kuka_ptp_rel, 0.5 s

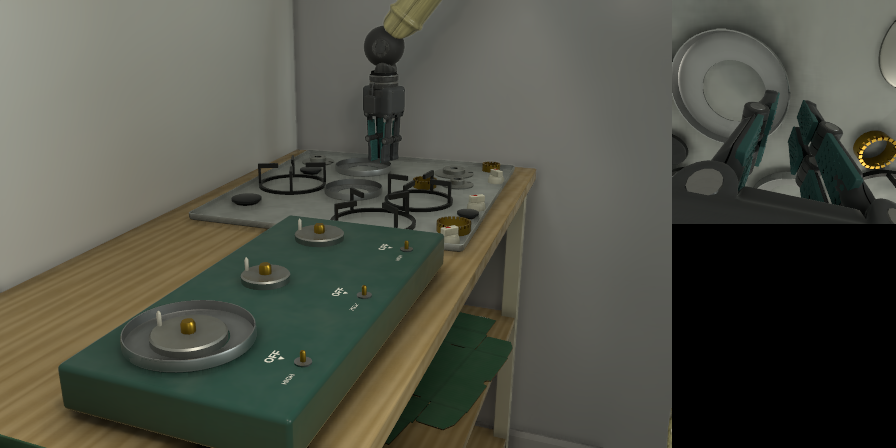R joints 134 50 -7 90 -44 -38 -61, 646 -687 55, 0 0 -100, -80 60 0, 23. Torso joints 716. Camera 545 884 417, 13 -94 -32, -99 -13 -1

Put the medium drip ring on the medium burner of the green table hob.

PTP_REL {A1 -2.99, A2 0.39, A3 1.40, A4 -0.87, A5 -0.31, A6 1.41, A7 0.19}
SET_torso({t1 -1.1})
